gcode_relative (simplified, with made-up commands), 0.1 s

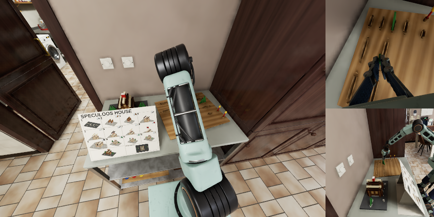R 672 -178 147, 30 -40 -87, -79 -61 0, 6. Base. Camera 1 122 694, 71 -11 -70, -16 -99 0

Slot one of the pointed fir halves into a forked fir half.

G91 G1 X3.4 Y22.9 Z3.1 A0.2 B-0.1 C3.3 S0.0
